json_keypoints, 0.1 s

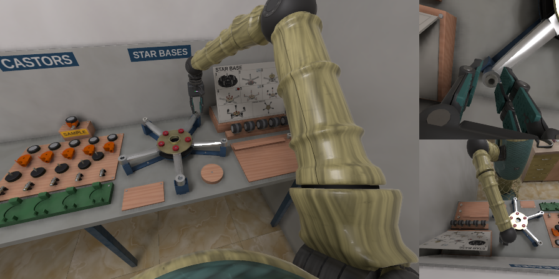R 911 -304 125, 1 0 -100, 23 97 0, 32. Base. Head -24 42. Camera 128 -35 624, 68 -30 -66, -40 -91 0
{"arm": {"points": [910.1, -304.0, 245.2, 904.6, -329.8, 125.3, 916.9, -278.9, 125.2]}, "base": [0.0, 0.0, 0.000], "head": [-0.417, 0.725]}

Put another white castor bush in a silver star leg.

{"arm": {"points": [864.1, -321.0, 251.7, 855.4, -346.2, 131.8, 873.8, -296.7, 131.7]}, "head": [-0.415, 0.725]}
